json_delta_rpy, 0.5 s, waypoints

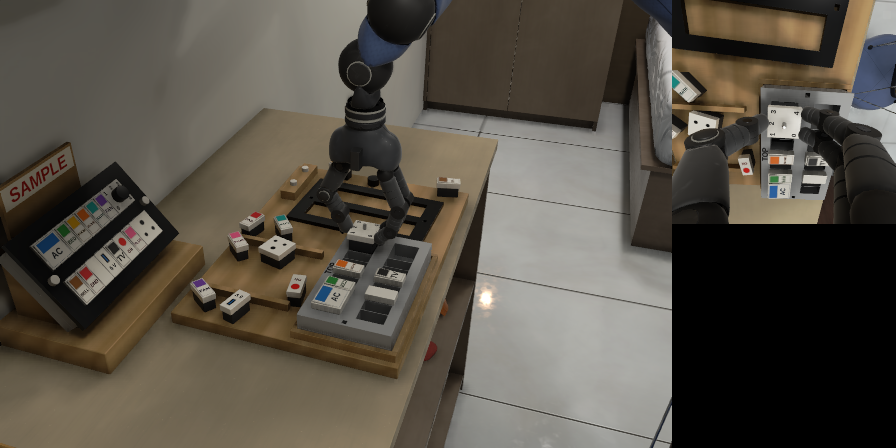R 718 -49 101, -1 1 -100, -99 16 1, 40, tips 0 -31 176, 15 31 178, -15 31 178. Base. Camera 587 876 697, 16 -83 -54, -98 -18 -1

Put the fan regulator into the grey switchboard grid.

{"arm": {"position": {"x": 0.4, "y": 0.4, "z": -14.7}, "rotation": {"roll": -0.8, "pitch": -0.2, "yaw": 0.1}, "grip": 0.17, "thumb": {"thumb_x": 0.0, "thumb_y": 13.8, "thumb_z": -4.0}, "index": {"index_x": 0.0, "index_y": -10.1, "index_z": -2.4}, "middle": {"middle_x": 0.0, "middle_y": -10.0, "middle_z": -2.4}}, "base": {"forward": -0.2, "left": 0.6, "turn_left": 0.0}}
